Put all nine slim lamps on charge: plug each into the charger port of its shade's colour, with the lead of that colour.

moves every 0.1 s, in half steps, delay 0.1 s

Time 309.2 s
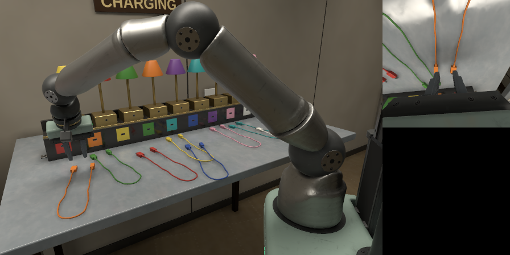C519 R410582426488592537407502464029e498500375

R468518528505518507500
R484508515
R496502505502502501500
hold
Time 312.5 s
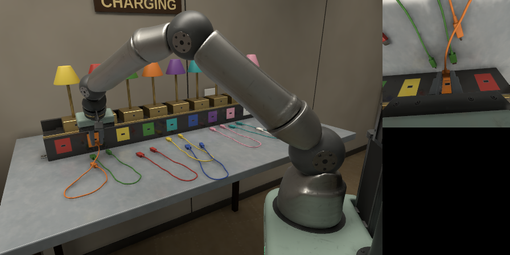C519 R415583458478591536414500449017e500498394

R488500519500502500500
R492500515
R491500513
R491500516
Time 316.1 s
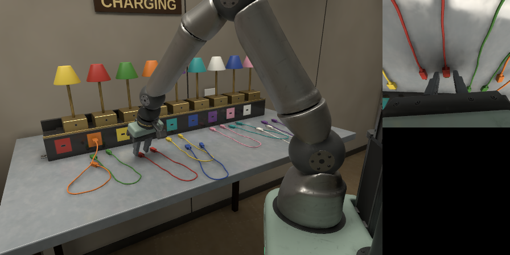C519 R453593454471591531428500431031e524479396

hold
hold
R500498500500500500469
hold
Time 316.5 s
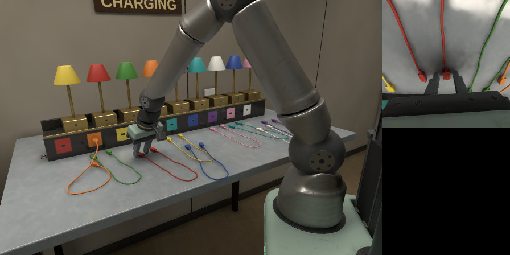C519 R453593454471591531428500431031e524479396

R500500500
hold
R498496499
R496478499
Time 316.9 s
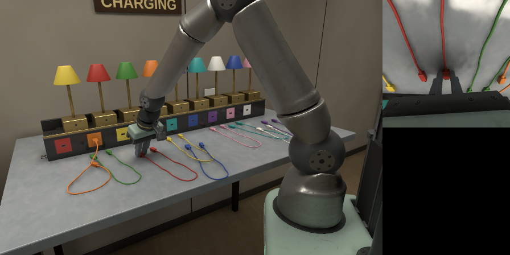C519 R453593454471591531428500431017e524479396

R484460497
R454456492500504500500
R427460486500508500500
R414466483500510500500
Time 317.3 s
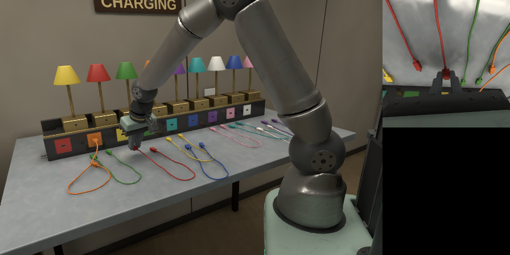C519 R446585453471591531426500433017e525478394

R410470482500512500500
R407476482500512500500
R407482482502510501500
R407492482502510501500
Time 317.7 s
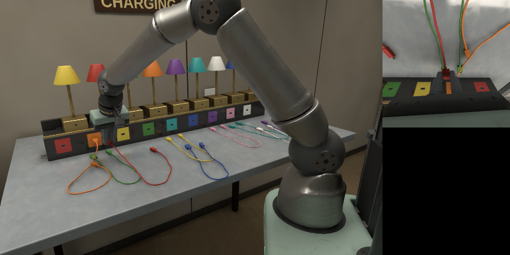C519 R423578448475591534420500440017e511487389

R405500481500510500500
R405508481500510500500
R410514482502510501500
R423516485500508503500
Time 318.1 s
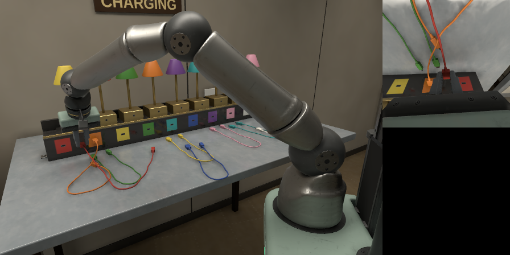C519 R403580444478591536415501447017e496503388

R436514491500508503500
R455510503
R471510512
R487504512
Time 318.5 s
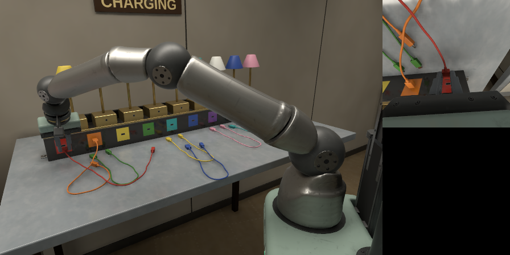C519 R392582443479591537413500450017e489512390

hold
hold
hold
R495500509
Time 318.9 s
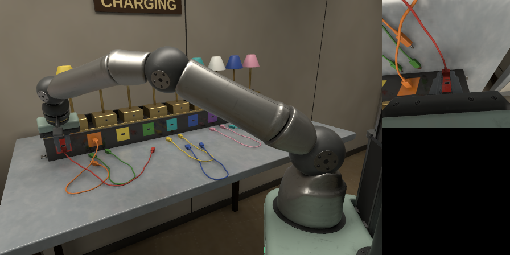C519 R391583445478591537414500450017e488515392

R491498519
R490500520
R491500516
R492500515
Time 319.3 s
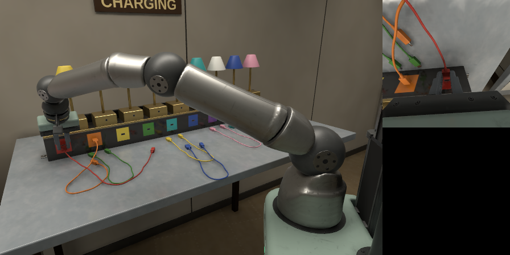C519 R389582448479591537413500450017e486519395

R492500515
R488500519
R487500521
R488500519
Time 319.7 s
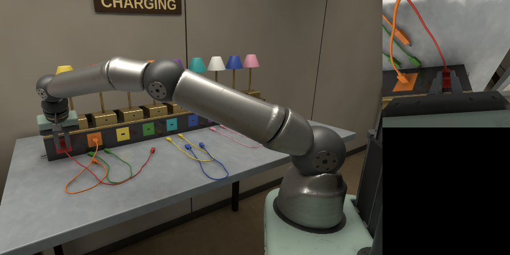C519 R388582450480591535413500450017e485522398

hold
hold
hold
R496500507
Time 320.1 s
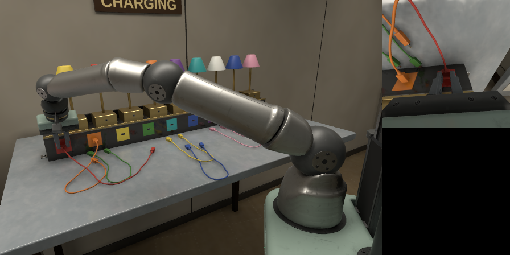C519 R388582450480591535413500450017e485523398

R499500502503500503514
R500500500
hold
hold
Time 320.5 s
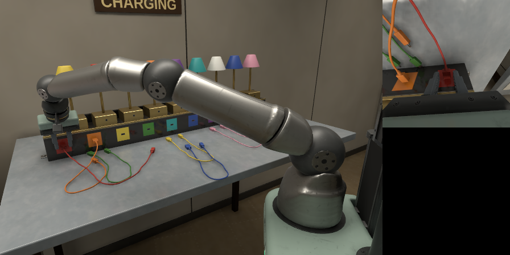C519 R388582450479591536413500450031e485521397

R501496498
R508480494
R521466489500498500500
R548470491500492500500
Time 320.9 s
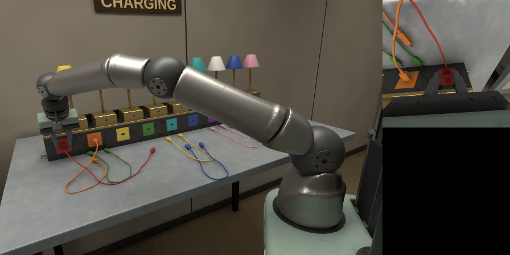C519 R391578449479591536414500450031e487516395

R575484497500486500500
R592492501500482500500
R597496502500480500500
R597496502498482499500
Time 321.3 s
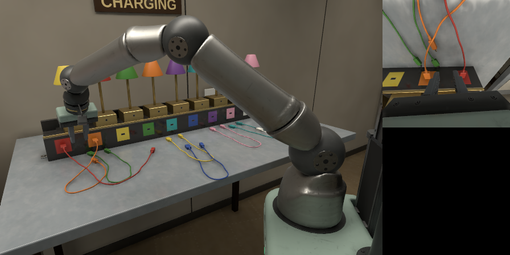C519 R409576449473590534421499439031e502495392

R591496503498484499500
R571498504500486497500
R550498501501492498500
R524500500500496500500
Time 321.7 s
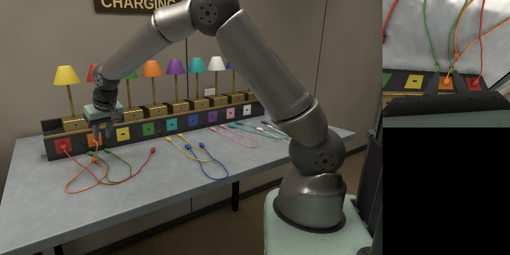C519 R424575449471591531427500431031e513486392

hold
hold
hold
R495502509500492500500
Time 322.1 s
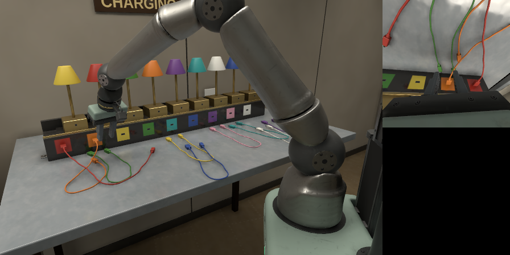C519 R426575449470590530428500430031e516484392

R490506515500484500500
R490506515498482499500
R491504511500482500500
hold
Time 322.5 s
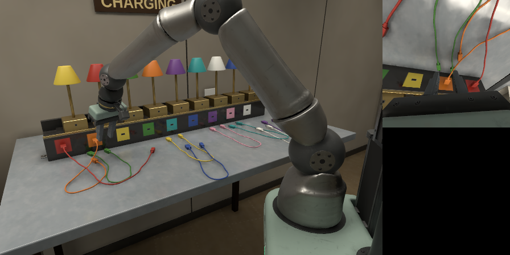C519 R424576452467591527437500423031e515485396

hold
R498500499
hold
R500502497500500500482
